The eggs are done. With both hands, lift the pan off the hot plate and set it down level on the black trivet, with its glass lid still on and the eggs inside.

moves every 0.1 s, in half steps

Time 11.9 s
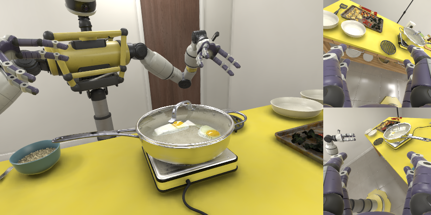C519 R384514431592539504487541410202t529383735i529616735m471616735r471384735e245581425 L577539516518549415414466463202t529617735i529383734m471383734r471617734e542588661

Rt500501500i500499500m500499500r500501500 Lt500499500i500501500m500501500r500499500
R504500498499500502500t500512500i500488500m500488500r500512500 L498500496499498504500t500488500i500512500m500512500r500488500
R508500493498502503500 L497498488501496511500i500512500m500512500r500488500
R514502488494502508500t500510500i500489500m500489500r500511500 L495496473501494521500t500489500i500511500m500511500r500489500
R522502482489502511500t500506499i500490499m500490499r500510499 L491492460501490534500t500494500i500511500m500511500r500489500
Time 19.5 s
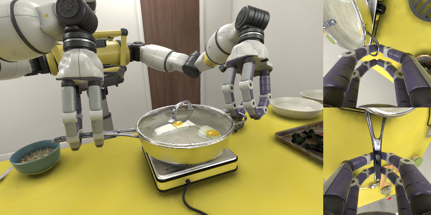C519 R441559359500594466535468412003t529487735i529515735m471515735r471485734e325498394 L558558382477581446575550543000t530512733i529490733m471490733r471510733e544538529

Rt500504500i500501500r500505500 Lt500486494i500521490
Rt500501500i500498500m500499500r500501500
Rt500506497i500488496m500489496r500508496
Rt500512494i500479491m500480491r500516492
Rt500516492i500475488m500476488r500521489
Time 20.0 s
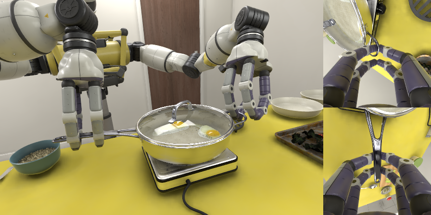C519 R441559359500594466535468412000t529490734i529512734m471513734r471492732e325498394 L558559382477581446575550543000t530511733i529491733m471490733r471510733e544539530

Ri500478489m500478490
Ri500478489
R500494503t500515493i500478490
R500490503
hold
hold
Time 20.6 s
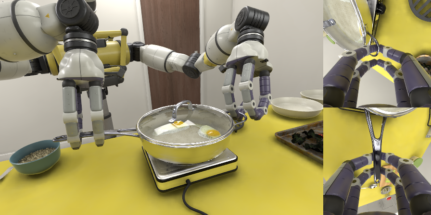C519 R441559359500594465535468412000t529491734i529511734m471513733r471493732e325498394 L558559382477581446575550543000t530511733i529492733m471490733r471510733e544539530

hold
R499490502 L500490503
R499488502 L500486503
R499482502 L500482503
R498478503 L500474503
R498470503501500498500 L500466503
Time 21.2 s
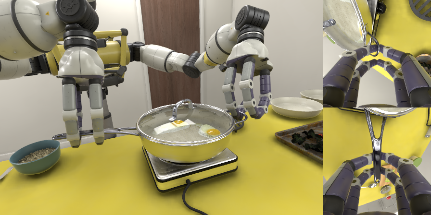C519 R442557359500594465535468412000t530491734i529511734m471513733r471493732e325497395 L558557382477581446575550543000t530512734i529492733m471490733r471510733e544538530

R498460503 L499462504
R499458502 L501456506
R498462503 L501456506
R498470503 L500464503
R497476500e496486502 L500474503
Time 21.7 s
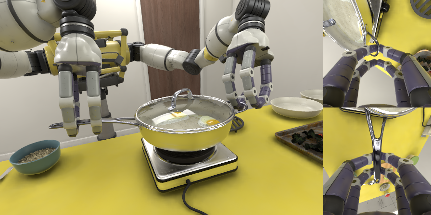C519 R441549359500594466535468412000t530491734i529511734m471512733r471493732e326493395 L558549382477581446575550543000t530512733i529492733m471490733r471510733e544533528

R499484502e499488502 L500482503
R499488502e497494500 L502486504
Re496500499 L502488504
hold
R498492503
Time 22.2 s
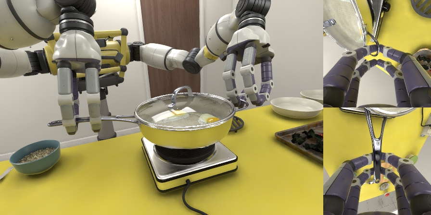C519 R441548359500594466535468412000t530491734i529511734m471512733r471493732e326492396 L558547382477581446575550543000t530512734i529492733m471490733r471510733e544532528

hold
R499492504 L501492506
R504492511 L507492511
R511492519 L514492518e503498500
R523492533 L525490533502502501500
R533492549501502498500e531492509 L537492544
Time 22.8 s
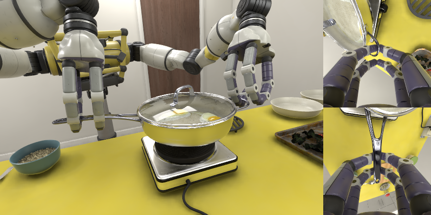C519 R444548362500594466535468412000t530491734i529511734m471512733r471493732e329492396 L561548385477581446575550543000t530512734i529492733m471490733r471510733e545533530

R545492563e541490512 L550490557502502501500t500485493i501519491m500521490
R550492569500502500500e549492515 L553490565
R553492572501504498500e552494518 L557490567502504501500
R555494576e555494520 L558494568
R555494576501502498500e556488523 L558494568
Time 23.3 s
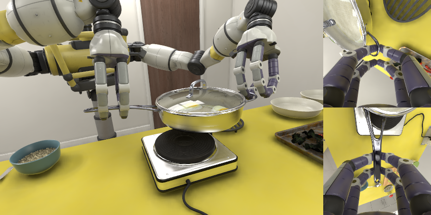C519 R458548381499594466533468411000t530491734i529511734m471512733r471493732e343490401 L575548401477581446576550541000t530512734i529492733m471490733r471510733e554537541

R555496576501502498500e552466528 L559494571503502502500
R555498576e555466530 L559496571503504502500
R555500576501502498500e559482531 L558500568
R553506575e556498529 L557504567
R553508572502502497500e556504529 L556508564502502501500
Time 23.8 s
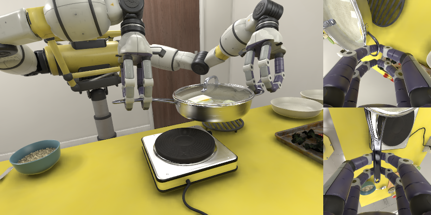C519 R473550401498594465532468411000t530491734i529511734m471513733r471493732e359485409 L591550419475581447577550540000t530512734i529492733m471490733r471510733e561539554

R550514572502502497500e553508529 L553512565503504500500
R547520567500502497500e549510528 L550518562
R543530559500502497500e546518526 L545526553
R536534551e535520520 L538532545502502501500
R530540543502502497500e530522516 L530540539t499485493i501518491
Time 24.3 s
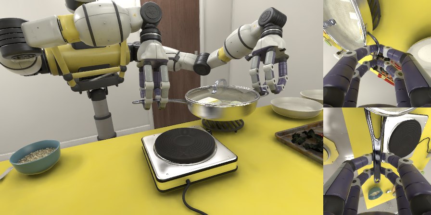C519 R486558418497594465530468410000t530491734i529511734m471513733r471493732e374489418 L604558434474581447578550538000t530512734i529492733m471490733r471510733e565542565

R521544532e523524510 L523542528504502501500i501518491
R513544523e509524502 L515542520i501518491
R507538513501500496500e504522498 L507536513i501518491
R503530510e501520496 L503526510i501518491
R501522506e495514493 L501520506i501518491
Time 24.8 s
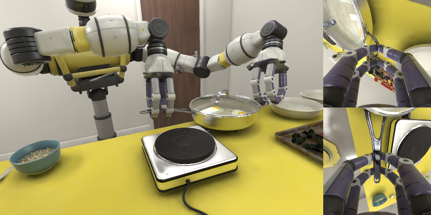C519 R490571423497594466529468410000t530490734i529511734m471513733r471493732e379496420 L608570439473581448578550538000t529512734i529492733m471490733r471510733e565548570

R499512502e497508495 L500512503i501518491
R497504500e497508495 L498502503i501518491
R499498502e495500496 L499496504i501518491
R499496502 Li501518491
L500496503i501518491
